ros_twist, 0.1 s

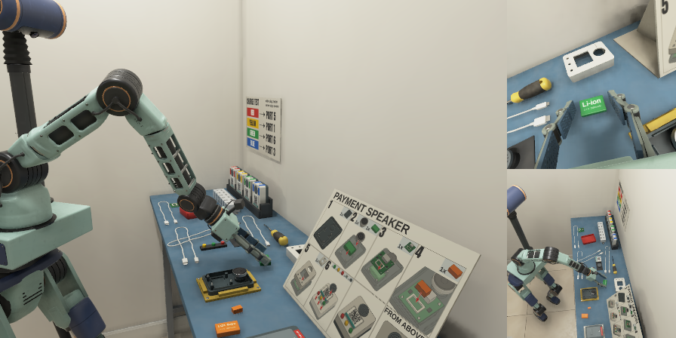R 604 307 851, 66 33 -68, 44 -90 0, 70. Base. Camera 898 -672 1348, -30 93 -22, 95 31 0

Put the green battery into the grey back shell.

twist: {linear: {x: 0.000, y: 0.000, z: -0.004}, angular: {x: 0.00, y: 0.00, z: 0.00}}
gripper: {position: 0.030}
cmd_vel: {linear: {x: 0.000, y: 0.000}, angular: {z: 0.00}}
